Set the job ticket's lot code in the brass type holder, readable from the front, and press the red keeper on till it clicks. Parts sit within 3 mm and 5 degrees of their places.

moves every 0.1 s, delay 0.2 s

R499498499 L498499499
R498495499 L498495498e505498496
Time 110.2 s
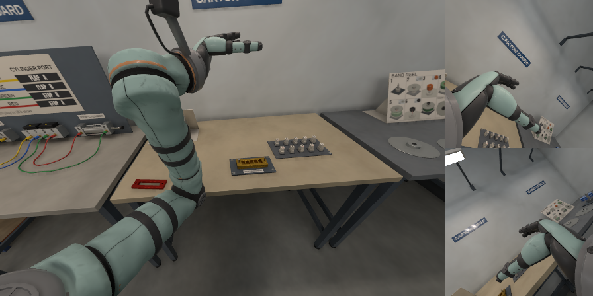C537 R598563282437492577576477560081t513490603i518589604m503590605e606599167 L510505336596490525526511404081t513510603i518411604m503411605e472585314 E520528

R498488498e499494502 L498487497e513492490
R498480497501500500500e499487502 L498479496501500500500e515485484
R498474497e500483503 L497474496e516479482
R498471498e501483505 L497472498e516475483
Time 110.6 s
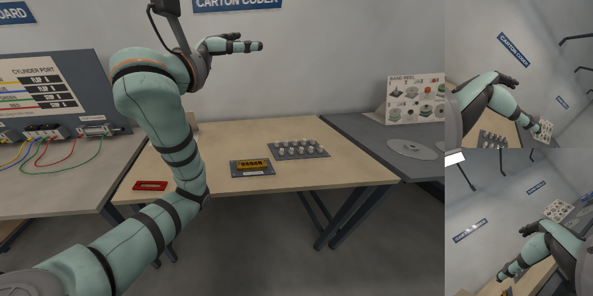C536 R599562283437492577577477560081t513490603i518589604m503590605e606601168 L511504337596490525526512404081t513510603i518411604m503411605e476586313 E520528

R499476500e501483504 L498477500e511479485
R499480501e500483503 L499481501e508482486
R499480501e499483502 L499481502e509482486
R499480501e499483502 L499480501e510481484
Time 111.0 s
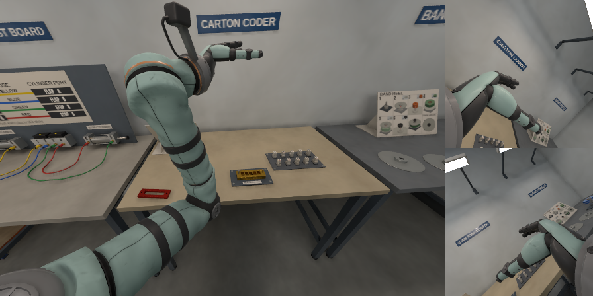C534 R601562288437491577577477560081t513490603i518589604m503590605e608604175 L513504342596490525526512404081t513510603i518411604m503411605e484587312 E520528

R499484500e498481500 L499484500e510484482
R499492499499500499500e498485498 L499492501e511491482
Re499494499 L499499501499500500500e509497488
hold
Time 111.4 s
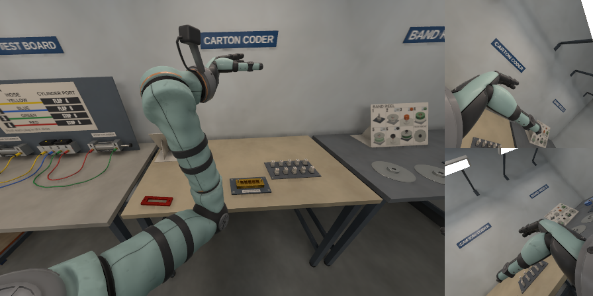C532 R602565293437491577577476560081t513490603i518589604m503590605e609606179 L514507347596490525526512404081t513510603i518411604m503411605e490588309 E520528

R499498501
hold
hold
E490509
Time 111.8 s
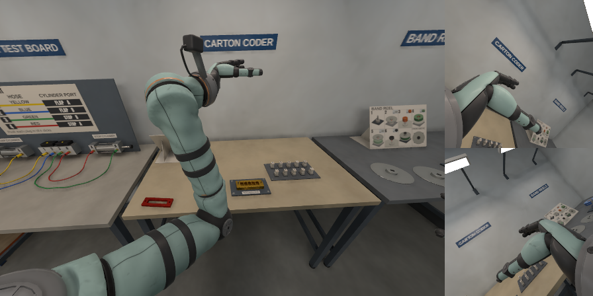C532 R603566294437492577576477560081t513490603i518589604m503590605e609606179 L515509348596491525526511404081t513510603i518411604m503411605e492588306 E520528

E466531
E440555
E426568
E435560
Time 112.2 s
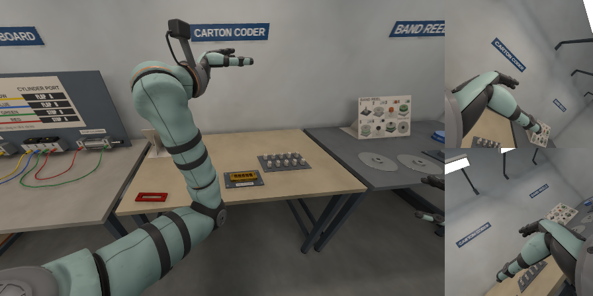C536 R597565302431492572572477566081t513490603i518589604m503590605e612604188 L505507349594491532533511406081t513510603i518411604m503411605e486587306 E515532

hold
L498498498
hold
hold
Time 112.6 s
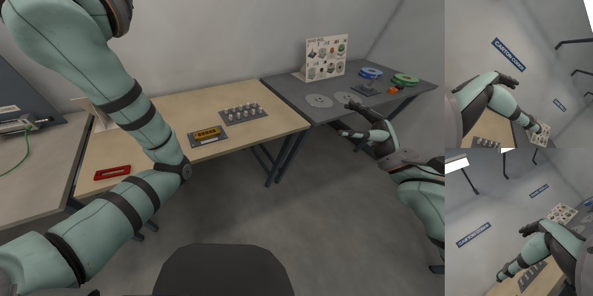C550 R576560325415492553553477582081t513490603i518589604m503590605e619600219 L476503348583491555556511418081t513510603i518411604m503411605e468582302 E501546

hold
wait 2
B501499500
B506495502
B515490506
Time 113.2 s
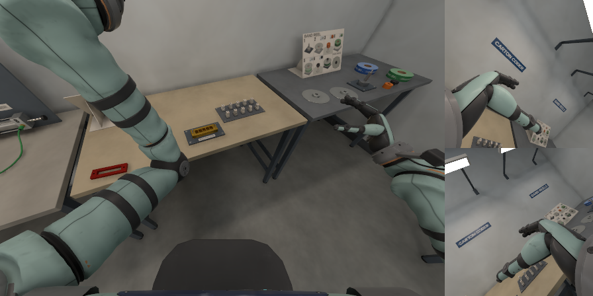C551 R575560326415492552552477582081t513490603i518589604m503590605e619600221 L474502348583491556556511418081t513510603i518411604m503411605e467582302 E500547

B524484509
B531478511
B538474513
B544470516
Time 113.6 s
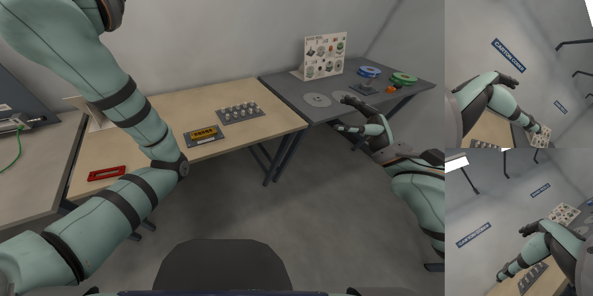C550 R576559327415492552552476582081t513490603i518589604m503590605e619600221 L474502348582490556556512418081t513510603i518411604m503411605e467582302 E500547

B549467518
B552464519
B554463519
B555463520
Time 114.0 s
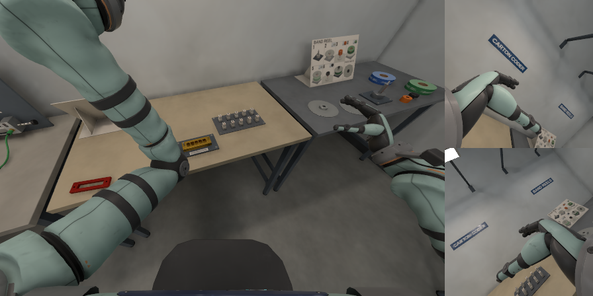C551 R575560327415492552552477582081t513490603i518589604m503590605e617600218 L474502348583491556556512418081t513510603i518411604m503411605e466582300 E500547

B554464519
R497498499500500500500 B551465518
B547467517
B542471515
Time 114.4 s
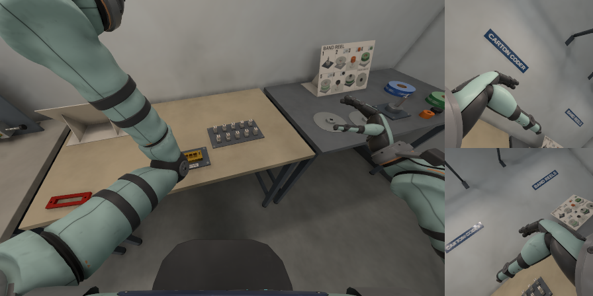C551 R575560326415492552552477582081t513490603i518589604m503590605e617600217 L474502348583491556556511418081t513510603i518411604m503411605e465582299 E500547

B536476513
B528481510
B520486507
B512492504
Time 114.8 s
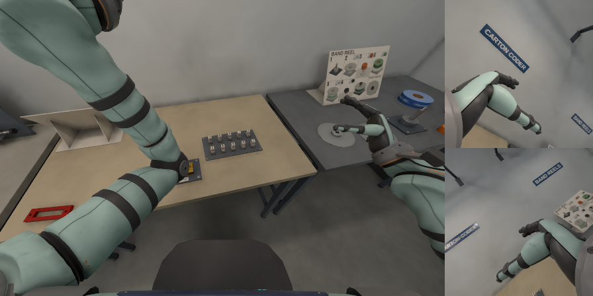C551 R575560326415492552552477582081t513490603i518589604m503590605e617600218 L474502348583491556556511418081t513510603i518411604m503411605e465582299 E500547

hold
hold
hold
hold
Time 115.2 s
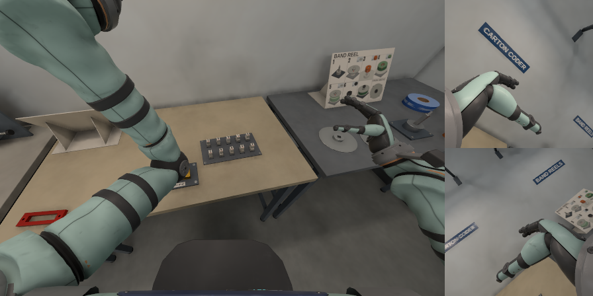C551 R575560326415492552552477582081t513490603i518589604m503590605e618600220 L474502347583491556556511418081t513510603i518411604m503411605e467582301 E500547

hold
hold
hold
hold
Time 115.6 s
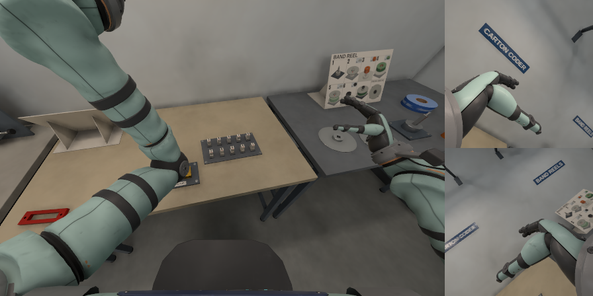C551 R575560327415492552552477582081t513490603i518589604m503590605e619600221 L474502348583491556556511418081t513510603i518411604m503411605e467582302 E500547

hold
hold
L490502501497498502500e489500504
L481506504494495504500e478499509
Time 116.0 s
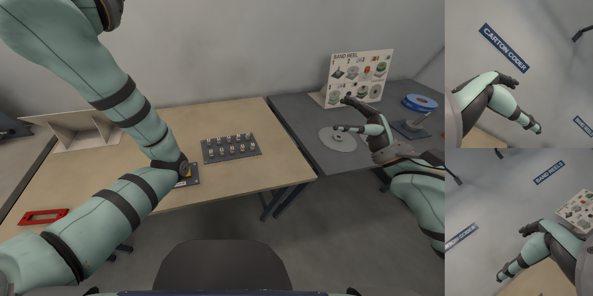C551 R575560326415492552552477582081t513490603i518589604m503590605e619600221 L474502348583490556556511418081t513510603i518411604m503411605e467582302 E500547

L473509505493494505500e471498510
L468511506491493507500e464497511
L464511507489491508500e456494510
L461513507488490509500e451494508
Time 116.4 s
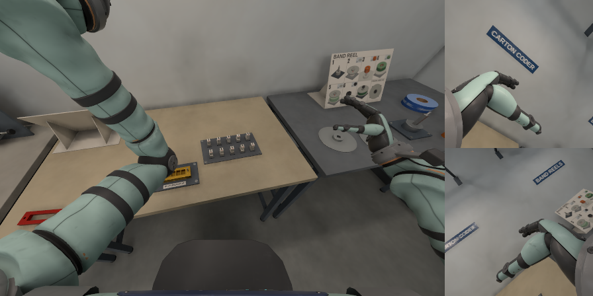C551 R575560326415492552552477582081t513490603i518589604m503590605e619600221 L465506350579501562562508422081t513510603i518411604m503411605e459581305 E500547

L460514507488490509500e458493505
L459514508488490509500e474493503
L460513509488490509500e485492502
L461513509487489509500e487493501
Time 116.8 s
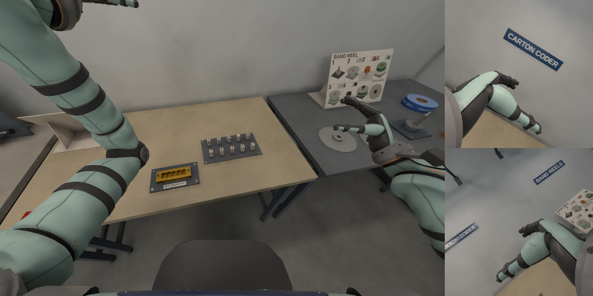C551 R575560326415492552552477582081t513490603i518589604m503590605e620600221 L449513355567523571572504431081t513510603i518411604m503411605e440579308 E500547

L461514509487489509500e491493501
L461514509488490509500e491495501
L461515509488490509500e484496500
L460514509488489509500e478496498
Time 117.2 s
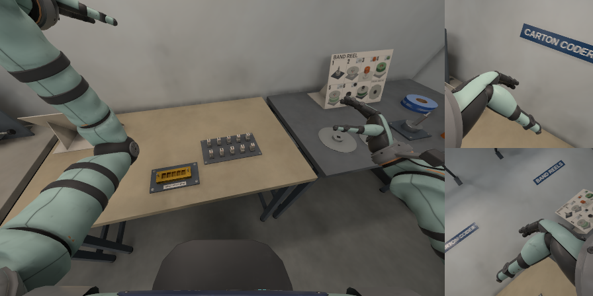C551 R575560326415492552552477582081t513490603i518589604m503590605e619600221 L431521360551545573582502442081t513510603i518411604m503411605e434576309 E500547

L460514509488489509500e475496496
L461515509488489509500e473496495
L461515509488489509500e470496493
L461514510488490509500e469495492
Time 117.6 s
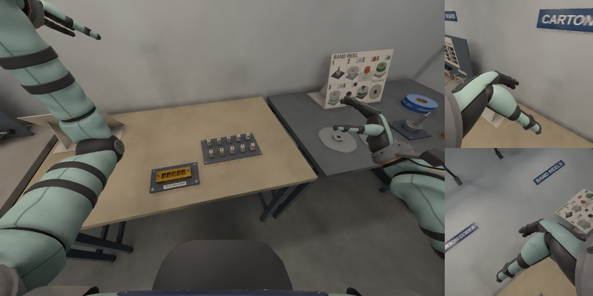C551 R575560326415492552552477582081t513490603i518589604m503590605e620600221 L413529364532564569589504455081t513510603i518411604m503411605e426574308 E500547

L462514510488490509500e471493491
L462515510488490509500e472492491
L462515510489490509500e473490490
L461515510489490509500e477488491
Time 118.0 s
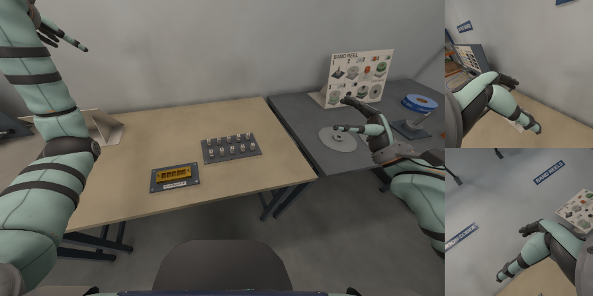C551 R575560326415492552552477582081t513490603i518589604m503590605e620600221 L395536369512580559594509468081t513510603i518411604m503411605e413571305 E500547

L462514511489490509500e480485492
L464514511489490508500e484483494
L466513509490491508500
L470512508491492507500
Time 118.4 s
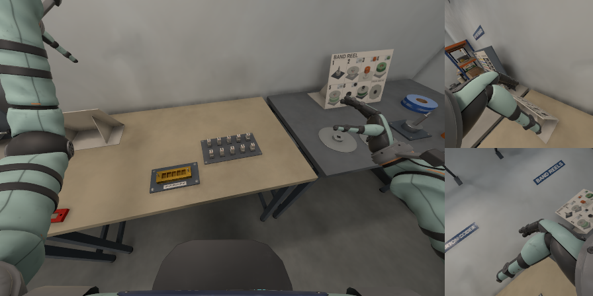C551 R575560326415492552552477582081t513490603i518589604m503590605e620600221 L378544374492590543597517481081t513510603i518411604m503411605e403566302 E500547

L474510508493493507500
L478508507494495506500
L482506505495496505500
L486504503496496504500
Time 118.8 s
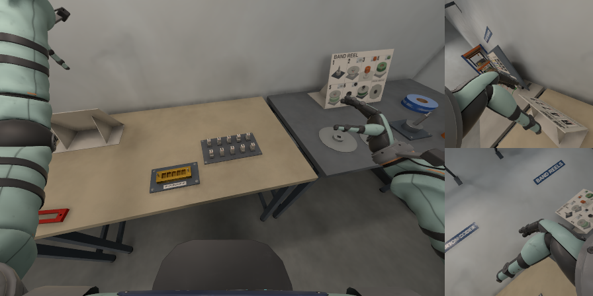C551 R575560326415492552552477582081t513490603i518589604m503590605e620600221 L364550377478594528596525489081t513510603i518411604m503411605e400558301 E500547

L488504503497497503500
L489504503497497503500
L494501502
L498499500
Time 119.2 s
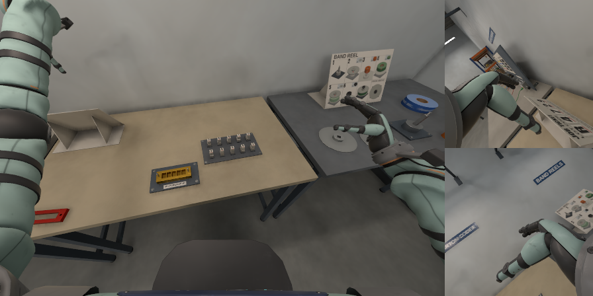C551 R575560326415492552552477582081t513490603i518589604m503590605e620600221 L357553379472594520595530493081t513510603i518411604m503411605e401553302 E500547

hold
hold
hold
hold
L501498498
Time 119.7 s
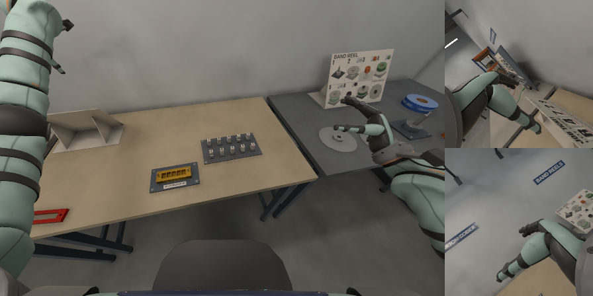C551 R575560326415492552552477582081t513490603i518589604m503590605e620600221 L356553380471594519595531494081t513510603i518411604m503411605e402551303 E500547

L501497497
hold
hold
hold
Rm500499500
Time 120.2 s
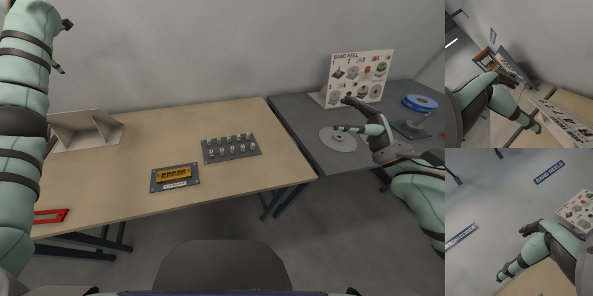C551 R575560326415492552552477582081t513490603i518589604m503590605e620600221 L356553379471594519595531494081t513510603i518411604m503411605e402551302 E500547

Ri498500500m500487500
Ri497500500m500460488
Ri496500500m501454471
Ri497500500m502465461
Rm502485469
hold
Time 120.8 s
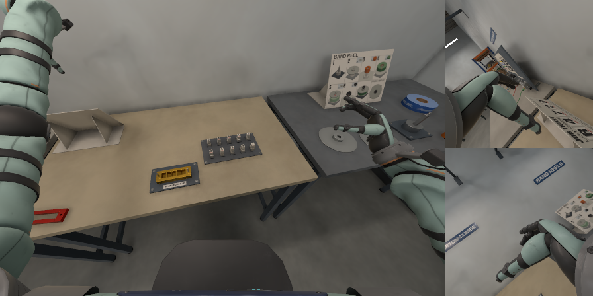C551 R575560326415492552552477582068t513490603i515589604m504552593e620600221 L356553379471594519595531494081t513510603i518411604m503411605e402551302 E500547

hold
hold
R493504504499498497500t500505501i499495501
R484510510498496495500t500511501i499490501
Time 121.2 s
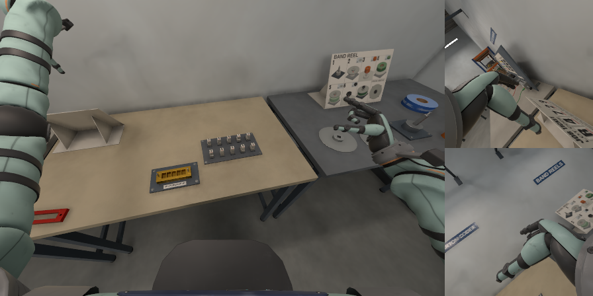C551 R575560326415492552552477582061t513490603i513589604m505537563e620600221 L356553379471594519595531494081t513510603i518411604m503411605e402551302 E500547

R474515516496494492500t500513501i500488501
R467520521495492489500t500512500i500488500
R463523523494491487500t500506501i500493501
R462525524494491486500t501523498i502477498m500500498
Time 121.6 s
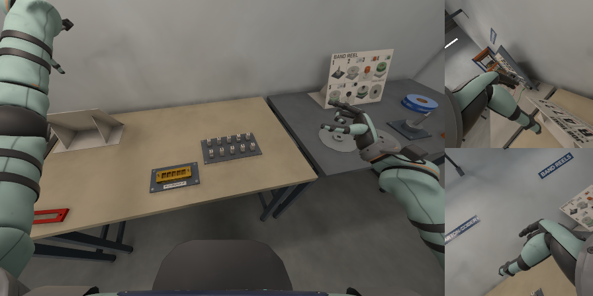C551 R568565331412500547546476586046t513499605i513579605m505537562e621599227 L356552379471594519595531494081t513510603i518411604m503411605e402551303 E500547

R462525524494491486500t500504500i500497500m499500500
R461525525494490486500t501522496i502481496m500500499
R461525525494490486500t499492500i499510500m500500501
R461525525494491486500
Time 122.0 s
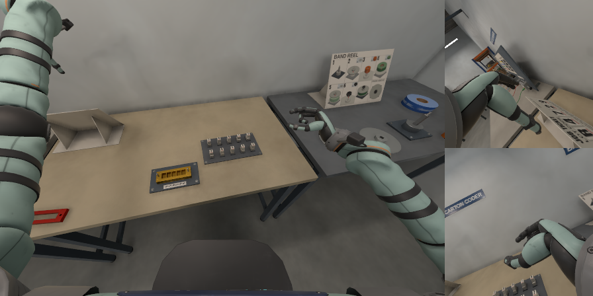C551 R552577341408521534528476593020t513516605i514561605m505537561e621597245 L356553379471594519595531494081t513510603i518411604m503411605e402551302 E500547

R460525525493491486500
R460524525493491486500t500494500
R460524525494491486500
R460525525494491486500
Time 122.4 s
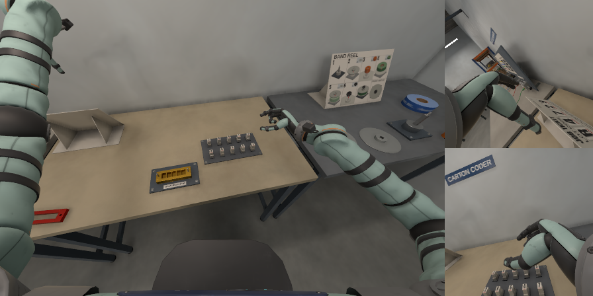C551 R534589353411542517510481598031t512510605i513570605m505537562e616593266 L356552379471594519595531494081t513510603i518411604m503411605e402551302 E500547

R461525525494491486500
R462524524495491486500
R465523521495492488500
R470522517496493490500
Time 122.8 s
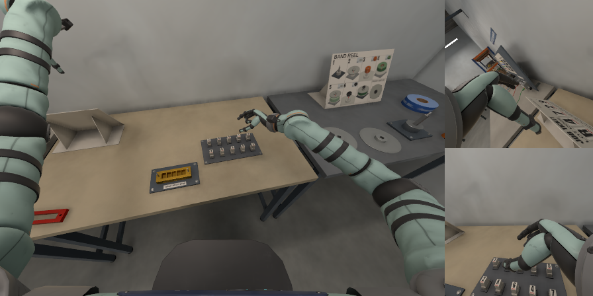C551 R517602364420559500493490599033t513508605i513571605m505537562e603588286 L356553379471594519595531494081t513510603i518411604m503411605e402551302 E500547

R478521512497495492500
R486519508498497494500
R494516504
R499513500
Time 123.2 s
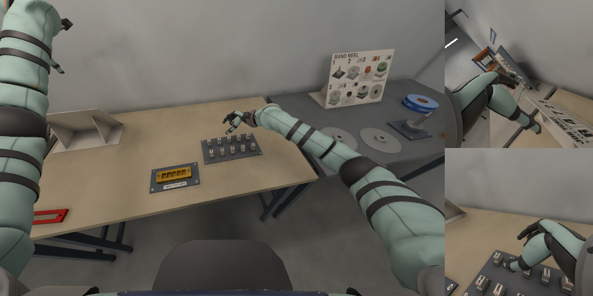C551 R504613371430570487481499598033t513508605i513571605m505537562e588586297 L356553379471594519595531494081t513510603i518411604m503411605e402551302 E500547

R500508499
R501505499
hold
hold
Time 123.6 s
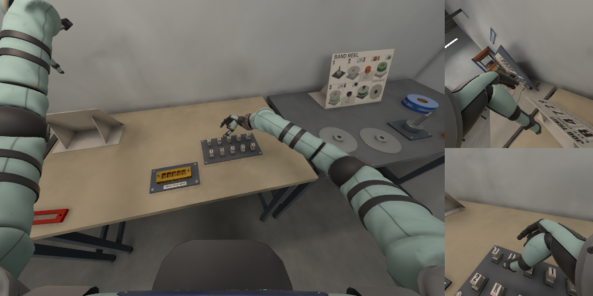C551 R502619373432572486479500598033t513508605i513571605m505537562e583587298 L356553379471594519595531494081t513510603i518411604m503411605e402551302 E500547

hold
hold
R501498498
R501497497
hold
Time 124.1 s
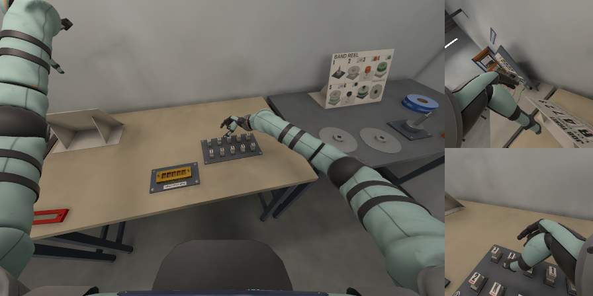C551 R502620373432572486480500598033t513508605i513571605m505537562e583588298 L356553379471594519595531494081t513510603i518411604m503411605e402551302 E500547

R502497498
hold
R501498499
Rt500503500i500498500
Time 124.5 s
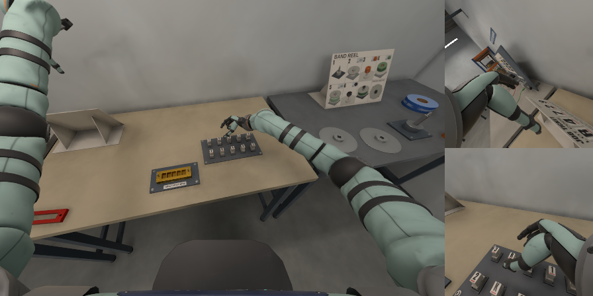C551 R503620372432572486480500598033t513508605i513571605m505537562e584588298 L356553379471594519595531494081t513510603i518411604m503411605e402551302 E500547

R501504502
R502513507t501517498i501484499m500500499
R502518508t500503500i500497500m500500501
R502518506i499500500m500500501
R502514503i500504500
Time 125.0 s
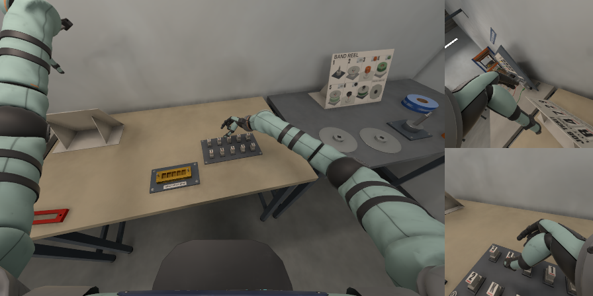C551 R503623374432572486480500598025t513513604i513566605m505537562e582589298 L356553379471594519595531494081t513510603i518411604m503411605e402551302 E500547

R501509500i500501500
R501504498m500500499
hold
R501498499
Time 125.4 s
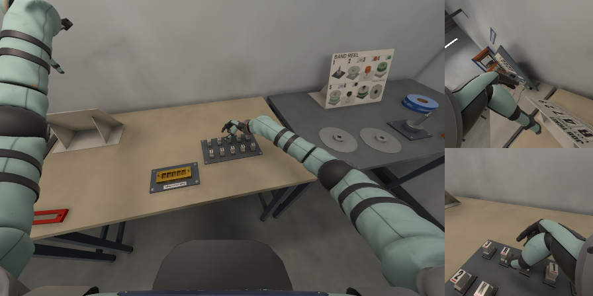C551 R503630376432572486479500598025t513513605i513565605m505537563e578591298 L356553379471594519595531494081t513510603i518411604m503411605e402551302 E500547

hold
Rt500501500i500499500
R498501498t500505500i500495500
R494505497
R492507496t500505500i500496500
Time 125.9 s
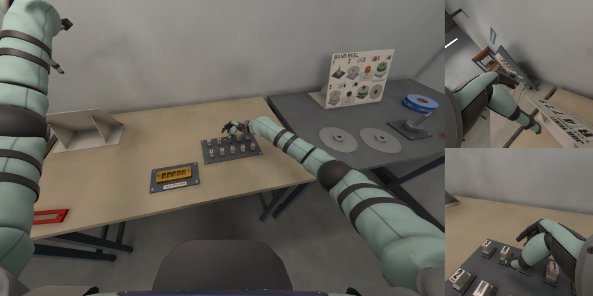C551 R503630377432572486480500598025t513513605i513565605m505537562e578591298 L356553379471594519595531494081t513510603i518411604m503411605e402551302 E500547

R491508496t500504500i500496500
R493507497t500504500i500496500
R495504498t500504500i500496500
R497502498t500505500i500496500
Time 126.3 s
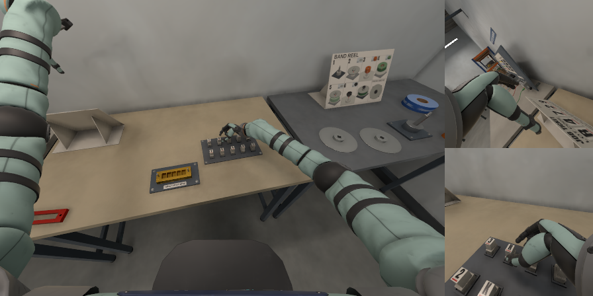C551 R500634376432572486480500598017t513519605i513560605m505537562e575593298 L356553379471594519595531494081t513510603i518411604m503411605e402551302 E500547

Rt500505500i500496500
Rt500504500i500496500
Rt500505500i500496500
Rt500505500i500495500
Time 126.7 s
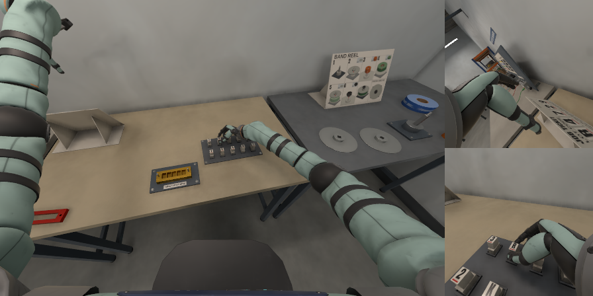C551 R498636376432572486480500598010t513524605i513555605m505537562e573594298 L356553379471594519595531494081t513510603i518411604m503411605e402551302 E500547

Rt500503499i500497499
R501491498t500507498i501493498m500500498
R501481498t501511496i502489496m500500497
R500473497i502490497
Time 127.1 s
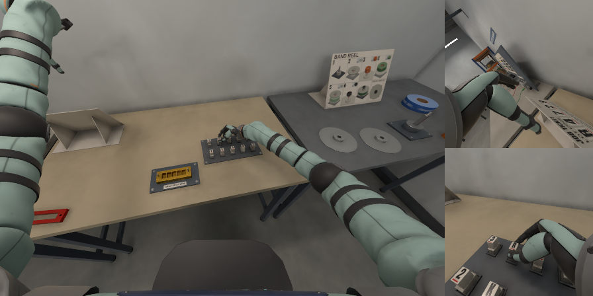C551 R498635376432572486480500598006t513526605i513553606m505537562e573594298 L356553379471594519595531494081t513510603i518411604m503411605e402551302 E500547

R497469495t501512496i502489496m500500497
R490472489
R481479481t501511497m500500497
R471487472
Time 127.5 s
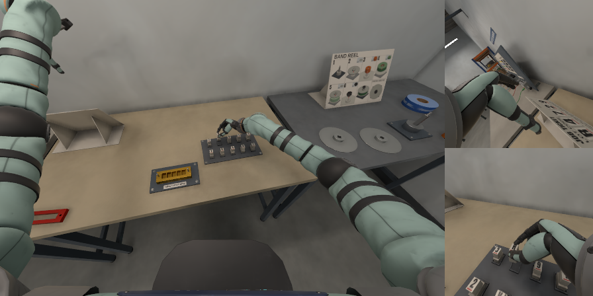C551 R497624374432572486480500598005t513527604i514552605m505537558e577590299 L356553379471594519595531494081t513510603i518411604m503411605e402551302 E500547

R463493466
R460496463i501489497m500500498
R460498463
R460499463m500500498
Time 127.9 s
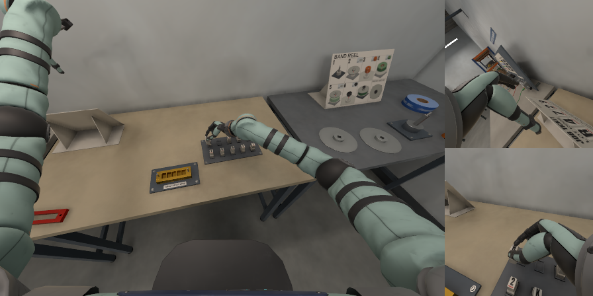C551 R483620362432572486480500598005t513527604i514552605m505537556e576590299 L356553379471594519595531494081t513510603i518411604m503411605e402551302 E500547

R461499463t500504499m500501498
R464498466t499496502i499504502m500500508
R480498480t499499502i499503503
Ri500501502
